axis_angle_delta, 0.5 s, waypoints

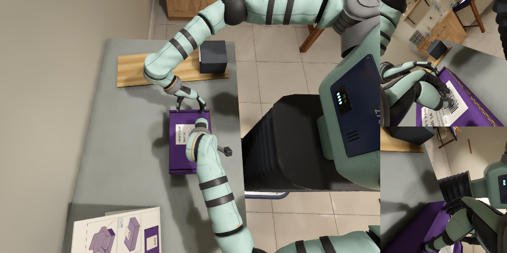R 453 -113 888, -4 42 -91, -100 -6 2, 75, tips 13 -4 104, 18 83 105, 3 84 105. L 409 -25 885, 0 0 -100, -5 100 0, 10, tips 12 -27 105, 18 -50 106, 4 -50 105. Base. Camera 445 182 1533, 1 -33 -94, -100 -3 0

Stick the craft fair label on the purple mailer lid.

right position: 0.1 0.0 -0.6; rotation: -0.04 -1.00 -0.02 1.1; gripper: 7.2; index: 0.3 -0.8 0.1; middle: 0.0 0.0 0.0
left position: 3.9 0.2 -0.2; rotation: 0.88 -0.37 0.30 0.1; gripper: 0.8; thumb: 0.0 -0.3 -0.1; index: 0.0 0.1 0.0; middle: 0.0 -0.1 0.1
